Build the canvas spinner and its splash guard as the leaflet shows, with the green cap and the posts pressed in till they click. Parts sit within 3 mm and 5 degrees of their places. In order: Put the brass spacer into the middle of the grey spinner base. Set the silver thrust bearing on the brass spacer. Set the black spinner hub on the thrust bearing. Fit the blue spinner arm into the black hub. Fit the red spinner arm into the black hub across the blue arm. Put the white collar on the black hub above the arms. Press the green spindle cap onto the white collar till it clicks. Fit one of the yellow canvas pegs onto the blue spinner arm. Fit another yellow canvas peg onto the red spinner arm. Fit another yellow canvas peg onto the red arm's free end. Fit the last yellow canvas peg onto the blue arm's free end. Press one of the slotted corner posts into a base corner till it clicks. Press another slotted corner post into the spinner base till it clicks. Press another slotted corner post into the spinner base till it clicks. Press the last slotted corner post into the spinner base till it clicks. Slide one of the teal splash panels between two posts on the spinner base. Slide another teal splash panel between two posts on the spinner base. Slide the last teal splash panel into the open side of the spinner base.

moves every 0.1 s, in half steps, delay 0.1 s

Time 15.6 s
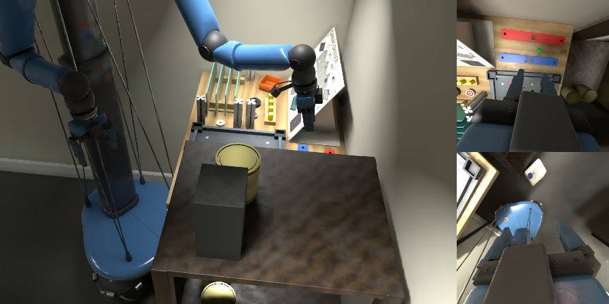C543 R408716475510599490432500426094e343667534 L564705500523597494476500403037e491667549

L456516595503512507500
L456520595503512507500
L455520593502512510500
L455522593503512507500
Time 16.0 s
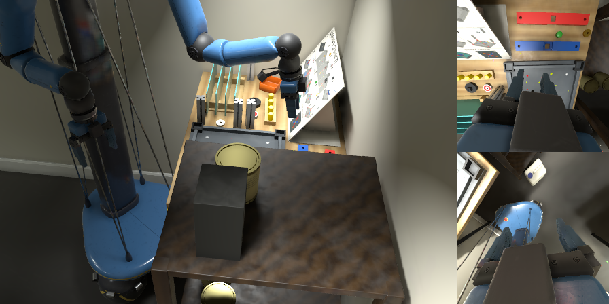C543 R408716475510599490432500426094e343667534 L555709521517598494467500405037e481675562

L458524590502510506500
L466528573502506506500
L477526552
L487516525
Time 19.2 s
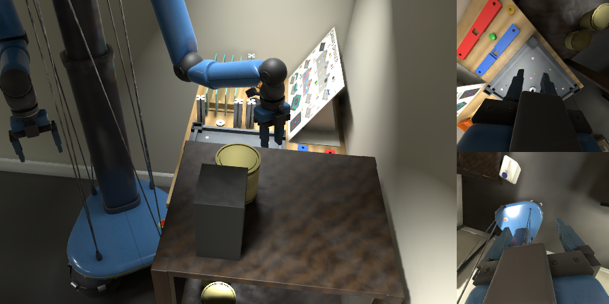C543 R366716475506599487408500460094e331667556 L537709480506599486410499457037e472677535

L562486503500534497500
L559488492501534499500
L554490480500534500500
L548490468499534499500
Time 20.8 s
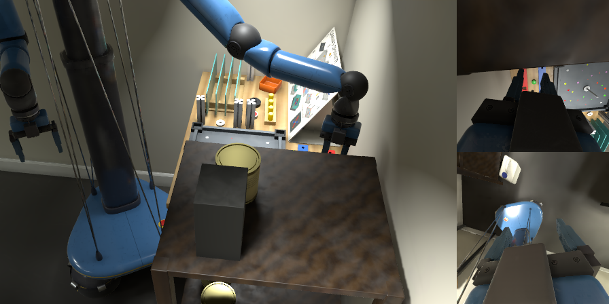C543 R366716475506599487408500460094e331667556 L574704456493598484407500537037e512642511

hold
hold
R500502500 L500504500
R500510500e500510500 L500510500e501508499
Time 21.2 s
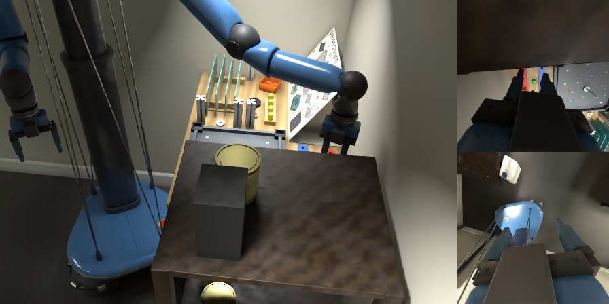C543 R366716475506599487408500460094e331667556 L574704456494598483407500537037e512642511

R500520500e500522500 L500520500e501520499
R500530500e500534500 L500530500e501532499
R500540500e500538500 L500538500e500538500
R500548500e499540501 L500548500e501538499
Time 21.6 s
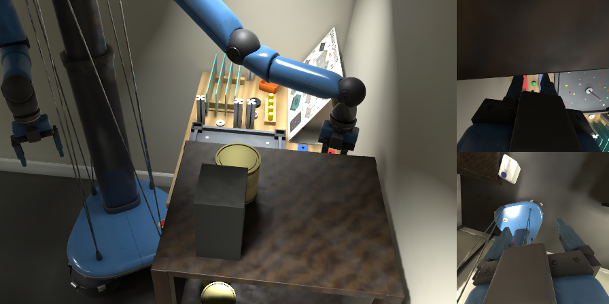C543 R366722475506599487408500460094e331671556 L574710456494598484407500537037e512646511

R500546500e499540501 L500548500e501538499
R500544500e500540500 L500544500e500540500
R500538500e500540500 L500536500e500540500
R499536501e500540500 L500536500e500540500
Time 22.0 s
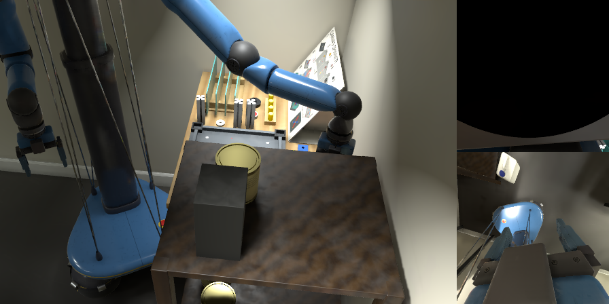C543 R366733475506599487408500460094e331680556 L574721456494598484407500537037e512655511

R499538501e500540500 L500538500e500540500
R500542500e500540500 L500542500e500540500
R500540500e500540500 L500540500e500540500
R500538500e500540500 L500538500e500540500
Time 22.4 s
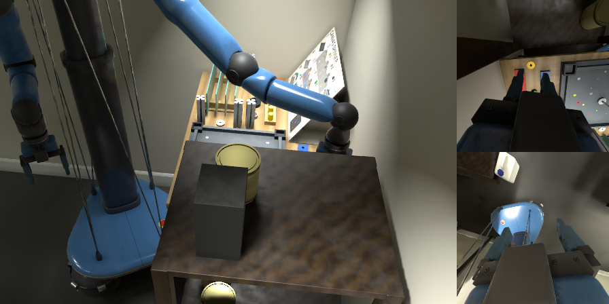C543 R366742475506599487408500460094e331689556 L574730456494598484407500537037e512664511

R500538500e500540500 L500538500e500540500
R500540500e500540500 L499540501e500540500
R500538500e500540500 L499536501e500540500
R500538500e500540500 L500538500e500538500
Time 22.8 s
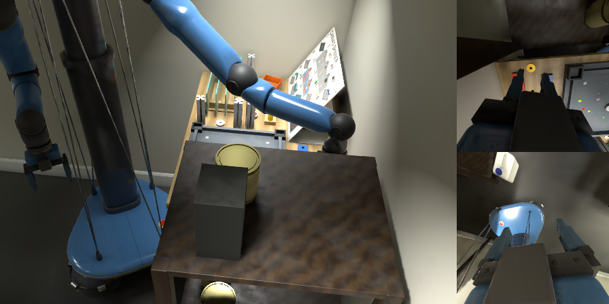C543 R366750475506599487408500460094e331698556 L574738456494598484407500537037e512673511

R500536500e500540500 L500538500e501538499
R500536500e500540500 L500536500e500540500
R500540500e500540500 L500538500e500540500
R500540500e500540500 L500540500e500540500
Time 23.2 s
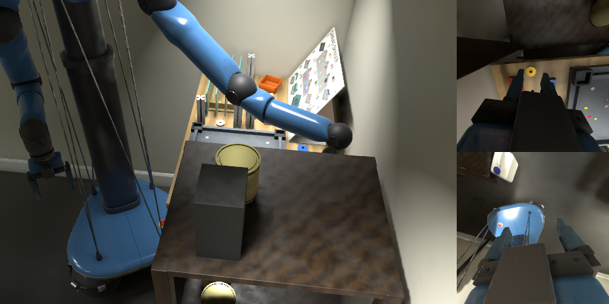C543 R366759475506599487408500460094e331706556 L574747456494598484407500537037e512681511

R500534500e500540500 L500534500e500540500
R500526500e501540499 L500526500e500540500
R500514500e500526500 L500516500e500526500
hold
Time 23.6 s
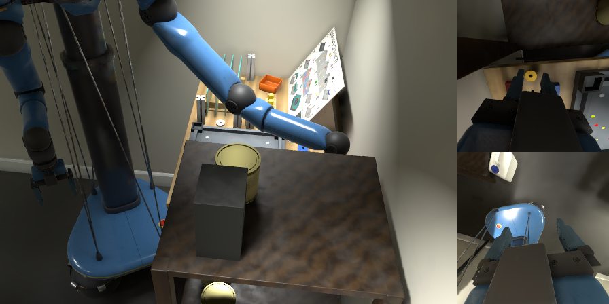C543 R366766475506599487408500460094e331715556 L574754456494598484407500537037e512690511

R499502501
hold
hold
hold
L501510501
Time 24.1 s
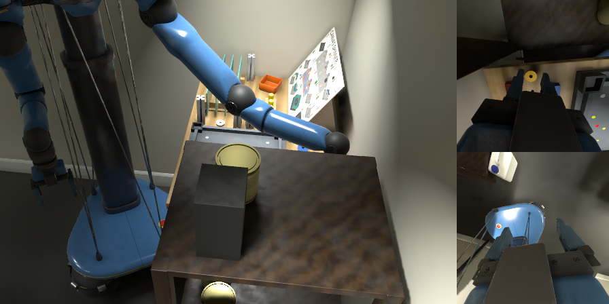C543 R366766475506599487408500460094e331716556 L574754456494598483407500537037e512691511

L503520503503500500500
L504522501
L500520500500500500500
L500512500
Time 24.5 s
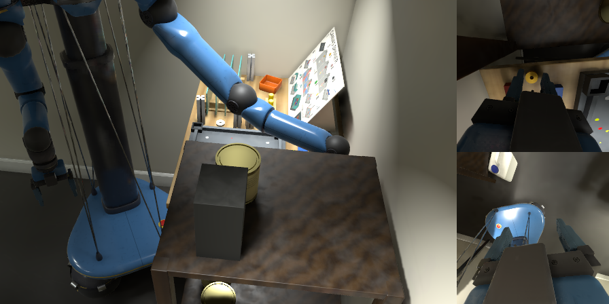C543 R366766475506599487408500460094e331716556 L575757457494599485407500537037e513689510

L500504500
hold
L500500500500500500480
hold
